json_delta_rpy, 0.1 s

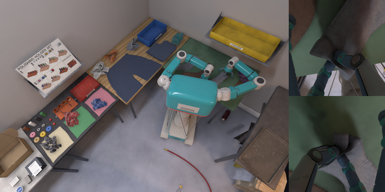R 428 -329 860, 0 0 -100, -91 41 0, 1, tips 0 -5 123, 76 0 122, 0 9 123, -80 0 120. L 286 -114 859, 1 0 -100, 14 -99 0, 1, tips 0 4 124, 75 0 122, 0 -10 124, -85 0 118. Base. Camera -734 123 2350, 41 19 -89, 28 -96 -8

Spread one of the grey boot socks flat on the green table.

{"right": {"position": {"x": -4.9, "y": 3.8, "z": 8.5}, "grip": 0.00}, "left": {"position": {"x": -0.9, "y": 6.0, "z": 8.2}}}
